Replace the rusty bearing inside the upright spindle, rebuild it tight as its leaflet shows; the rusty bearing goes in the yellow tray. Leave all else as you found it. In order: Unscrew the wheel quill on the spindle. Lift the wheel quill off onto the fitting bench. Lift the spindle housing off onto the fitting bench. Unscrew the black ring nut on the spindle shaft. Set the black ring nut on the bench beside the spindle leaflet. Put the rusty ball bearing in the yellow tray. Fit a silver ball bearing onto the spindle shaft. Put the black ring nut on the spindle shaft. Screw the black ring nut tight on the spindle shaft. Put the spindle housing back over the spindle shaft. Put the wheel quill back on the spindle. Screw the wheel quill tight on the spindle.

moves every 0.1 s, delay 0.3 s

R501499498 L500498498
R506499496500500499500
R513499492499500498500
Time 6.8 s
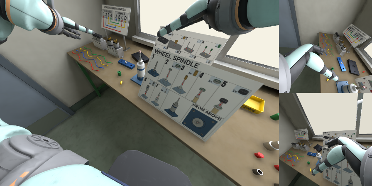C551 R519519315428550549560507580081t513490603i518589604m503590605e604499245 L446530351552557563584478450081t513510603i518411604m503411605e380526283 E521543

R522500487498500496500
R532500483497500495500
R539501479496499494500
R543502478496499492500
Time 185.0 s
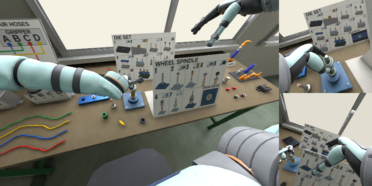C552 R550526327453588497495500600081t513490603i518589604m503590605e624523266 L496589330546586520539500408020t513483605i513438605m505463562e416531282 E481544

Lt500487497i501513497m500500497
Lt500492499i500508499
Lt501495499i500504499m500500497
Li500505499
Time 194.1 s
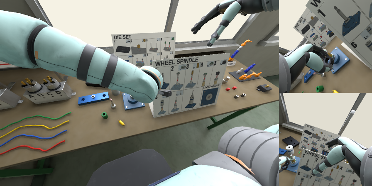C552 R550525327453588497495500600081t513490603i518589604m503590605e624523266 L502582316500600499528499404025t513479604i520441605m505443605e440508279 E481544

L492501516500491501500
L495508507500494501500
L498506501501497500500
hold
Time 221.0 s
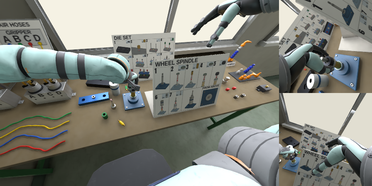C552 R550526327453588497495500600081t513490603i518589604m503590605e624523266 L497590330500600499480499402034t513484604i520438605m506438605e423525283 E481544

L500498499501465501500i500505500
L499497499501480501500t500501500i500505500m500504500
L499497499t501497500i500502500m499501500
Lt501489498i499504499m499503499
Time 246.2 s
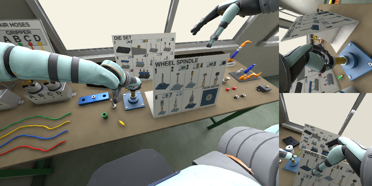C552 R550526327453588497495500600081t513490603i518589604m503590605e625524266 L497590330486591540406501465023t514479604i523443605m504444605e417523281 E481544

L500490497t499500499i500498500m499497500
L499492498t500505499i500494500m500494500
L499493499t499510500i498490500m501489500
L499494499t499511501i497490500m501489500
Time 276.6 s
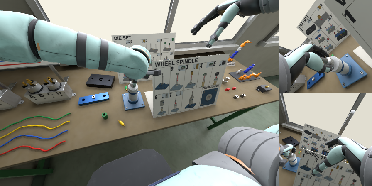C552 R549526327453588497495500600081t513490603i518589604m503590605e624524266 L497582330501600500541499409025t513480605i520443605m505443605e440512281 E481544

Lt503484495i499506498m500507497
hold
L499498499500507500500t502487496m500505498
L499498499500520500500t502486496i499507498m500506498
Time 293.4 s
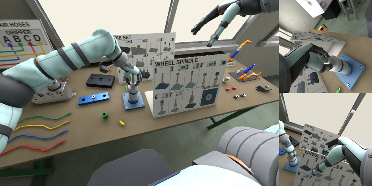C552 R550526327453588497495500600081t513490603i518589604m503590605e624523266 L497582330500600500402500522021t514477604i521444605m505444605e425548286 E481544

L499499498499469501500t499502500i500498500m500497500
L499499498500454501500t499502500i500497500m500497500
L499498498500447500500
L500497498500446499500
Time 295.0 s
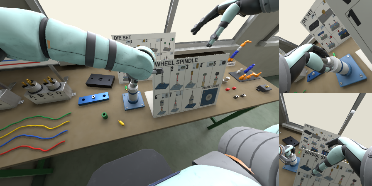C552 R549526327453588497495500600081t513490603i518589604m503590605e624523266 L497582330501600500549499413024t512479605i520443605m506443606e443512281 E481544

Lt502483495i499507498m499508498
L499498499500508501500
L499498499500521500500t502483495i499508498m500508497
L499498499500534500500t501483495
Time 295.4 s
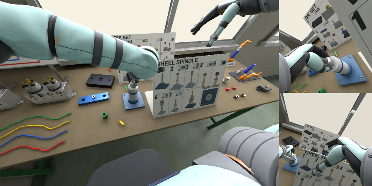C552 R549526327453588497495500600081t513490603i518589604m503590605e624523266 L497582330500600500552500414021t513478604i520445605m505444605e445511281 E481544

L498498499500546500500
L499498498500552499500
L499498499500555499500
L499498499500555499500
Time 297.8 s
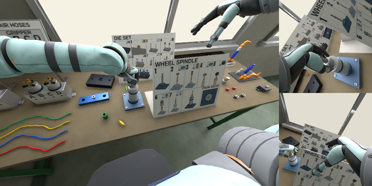C552 R550526327453588497495500600081t513490603i518589604m503590605e624524266 L497583330500600499470499405030t514482604i520439606m505440605e421522282 E481544

L499497499500458501500
L499498499500480501500t500495500i499506500m500505500
L499498498501508501500t500499499i499502499m500501499
L499499498500530501500t501492498i499504499m500503498
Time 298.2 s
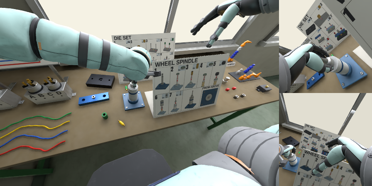C552 R549526327453588497495500600081t513490603i518589604m503590605e624523266 L497582330501600500542499409025t513480605i521443606m505442606e441511281 E481544

L499499499500545500500t501486496i499507498m500506497
L499498498500553500500t501482495i499509497m500508497
L498498499500555500500t499483495m500507498
L498498499500550499500t497484495i499509497
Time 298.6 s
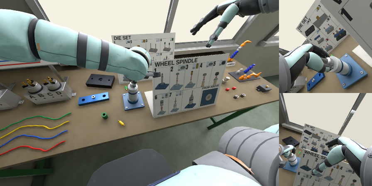C552 R549526327453588497495500600081t513490603i518589604m503590605e624523266 L497583330500600499507499400022t515478604i520445605m505443605e431516282 E481544

L499498499501541499500t494484495
L499498500501527499500m500507498
L498498500500512499500t491486496
Lt490486495i499507498
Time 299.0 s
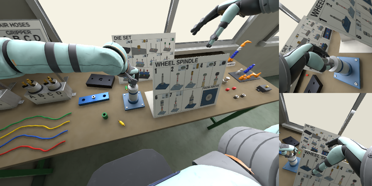C552 R550526327453588497495500600081t513490603i518589604m503590605e624524266 L497583330500600500438500421018t519476604i520446605m505444605e415529281 E481544

hold
Lt488486495
L499499499
hold
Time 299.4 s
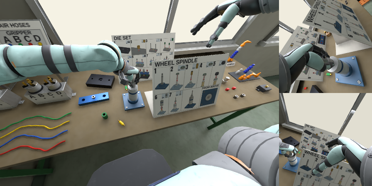C552 R549526327453588497495500600081t513490603i518589604m503590605e624523266 L497583330500600500431500428018t520476604i520446605m505445605e414532281 E481544

hold
hold
L498498500500501500500t493492498i500504499m500504499
Lt499499500i500501500m500501500
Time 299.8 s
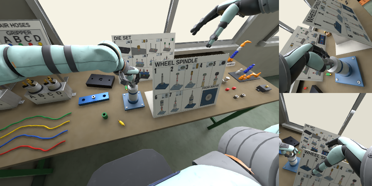C552 R549526327453588497495500600081t513490603i518589604m503590605e624523266 L497583330501600500431500428018t519475604i520447605m505444605e414532282 E481544

L498498501500496500500t500501500i500499500m500499500
L498498500500490501500t499501500i500498500m500498500
L498498500500486501500t498501500i500498500m500497500
L499498499500486501500t499499500i499501500m500500499
L500499498504492507500t499503500i499497500m500496500
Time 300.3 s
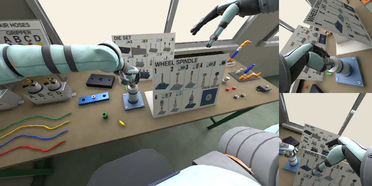C552 R549526327453588497495500600081t513490603i518589604m503590605e624523266 L497582330500600500436500423022t520478604i521445605m505443605e415530281 E481544

L501500498508498513500t496508500i499491500m500493500
L502500498510500516500t493510500i499489500
L502501497511500516500t494507500i500493500
L502501496511500516500t497502500i500498500m501498500
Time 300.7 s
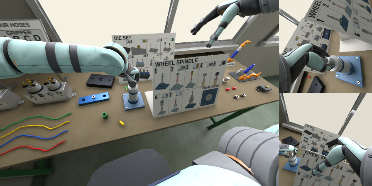C552 R550526327453588497495500600081t513490603i518589604m503590605e624523266 L497583330490599506446500416028t519481604i520441605m505439605e420525282 E481544

L501501497509500515500t499500500
L501500498506500510500
hold
hold
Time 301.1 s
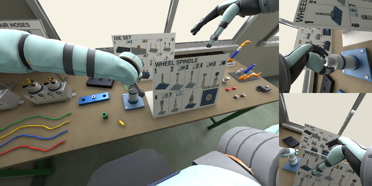C552 R550526327453588497495500600081t513490603i518589604m503590605e624524266 L497584330467592521446500416040t513487604i520434605m505435605e430519283 E481544

L498498499
hold
hold
L499499498t500497500i500503500m500502500
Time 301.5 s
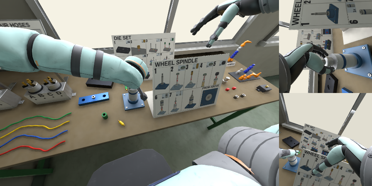C552 R549526327453588497495500600081t513490603i518589604m503590605e624523266 L497584330464590523446500416040t513487605i520434605m506435605e431518283 E481544

Lt500495500i500505500m500505500
hold
Lt499495500i500505500m500505500
Lt499496500i500505500m500505500
Lt500496500i500505500m500505500
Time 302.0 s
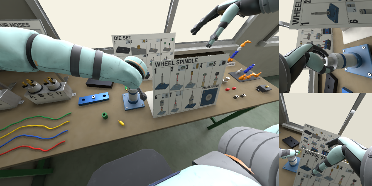C552 R549526327453588497495500600081t513490603i518589604m503590605e624523266 L497584330464590523446500416033t513483605i520438605m506438605e431518283 E481544

Lt500496500i500505500m500505500
Lt500495500i500501500m500505500
Lt500499500i500501500m499500500
Lt502482494i499510497m499508497
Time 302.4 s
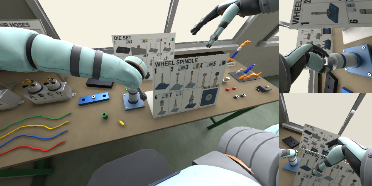C552 R549526327453588497495500600081t513490603i518589604m503590605e624523266 L497584330464591523446500416023t512479605i520443606m506445606e431518283 E481544

Lt504466484i498519493m499515492
Lt504466484m499516492
L500498498500501500500t504467485i497519493m500516493
L500498498500507500500t505464482i496522492m500517492
L500498498500514500500t505466483i496521492m500516493
L500498497500517500500t505462479i497523491m499518491
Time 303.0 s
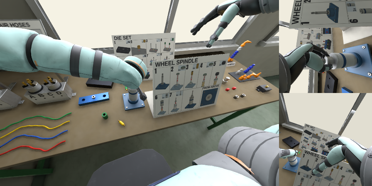C552 R550526327453588497495500600081t513490603i518589604m503590605e624524266 L497584330464591523446500416019t512476604i521444605m504447604e431518283 E481544

L500498497500517500500t505458475i497525489m498520489
L500499497500518499500t504457473i496527488m498521488
L501499495499518499500i493526488
L500499497500518500500
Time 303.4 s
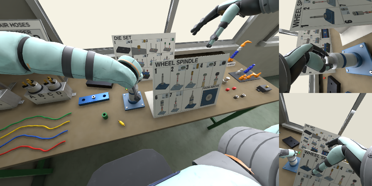C552 R550526327453588497495500600081t513490603i518589604m503590605e625524266 L496583330469590530431500428019t515477604i522444606m508446605e424522282 E481544

L501498497500518500500
L501498497500518500500
L501499496500517500500t501459475i495529487m501518489
L502499496500511500500
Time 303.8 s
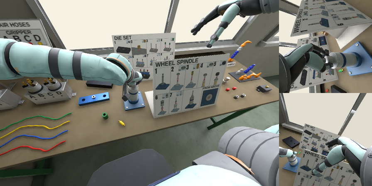C552 R550526327453588497495500600081t513490603i518589604m503590605e625524265 L497584330478591536414500448017t517475604i521443606m503449605e417525281 E481544

L502499496500505499500t497460475i495531486
hold
hold
Lt495460476m500516490
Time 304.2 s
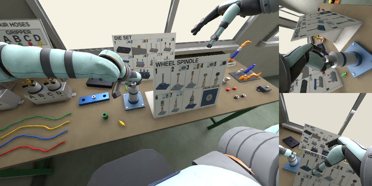C552 R550526327453588497495500600081t513490603i518589604m503590605e625524265 L496583331484591539407499464016t521474603i520442606m504450604e415527280 E481544

L503499495
Lt494460476
hold
Lt495466483i497524491m499512493
L503496494t496488497i499508498m500504498
L503493494t500501500i500499500m500499500
L503490494t500501500i499499500
L502487495t500501499i500498500m500499499
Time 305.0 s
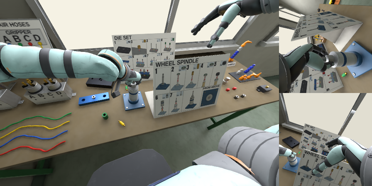C552 R550526326453588497495500600081t513490603i518589604m503590605e625524265 L496583331485591539407500464017t521475603i521441606m505450605e414527280 E481544

L500488496t500500499i500497500m500500499
L499491498t499503499i500495499m500494499
L499494500t495510500i499491499m500488500
L499495501t494512501i499491499m500485500
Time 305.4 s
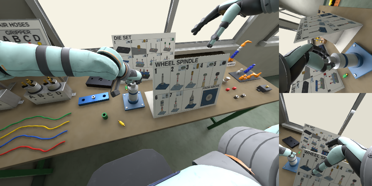C552 R550526327453588497495500600081t513490603i518589604m503590605e624524265 L497580330486591539406500466023t521478604i521440606m505447605e414525279 E481544

L499496500t494510502i500495500
Lt496505501
Lt497502500
hold
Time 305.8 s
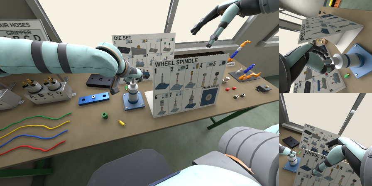C552 R550526327453588497495500600081t513490603i518589604m503590605e624524266 L497578330486591539406500466042t517487604i520431605m505435605e414524279 E481544

hold
hold
hold
hold
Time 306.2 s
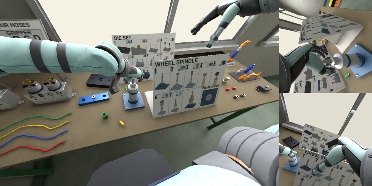C552 R550526327453588497495500600081t513490603i518589604m503590605e624524266 L497578330486591539406500466047t513490604i520431606m505431605e414524279 E481544

hold
L499491498
L499482498e501486496
L499472498e504483495
L500466498t500503500i500498499m500497500e502483494
L499468498500498499500t500508500i500492499m500492500e502484494
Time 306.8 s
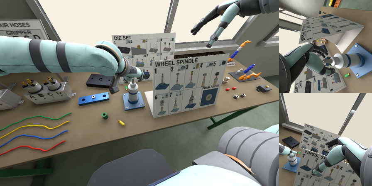C552 R550526327453588497495500600081t513490603i518589604m503590605e624524266 L497575330486591539406500466047t513490604i520431606m505431605e414521278 E481544

L498474499499495497500t500511500i500489500m500489500
L495482496497491495500
L492489493496487492500
L490492492496485491500
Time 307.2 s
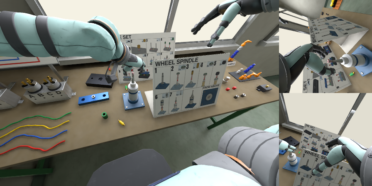C552 R550526327453588497495500600081t513490603i518589604m503590605e624523266 L497562330486591539407501464056t513495604i520427605m505426605e414513275 E481544

L489493491496485491500
L489494491496485491500
L489495492495485490500
L490496491495484490500
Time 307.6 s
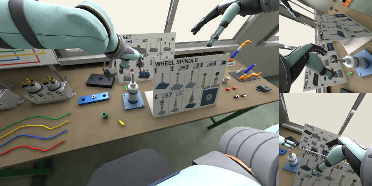C552 R550526327453588497495500600081t513490603i518589604m503590605e624523266 L493558327490595531417509446070t513502604i520420605m505420605e410510271 E481544

L489496491496484491500
L489496491496485491500
L489496490495485491500
L488496491495485491500
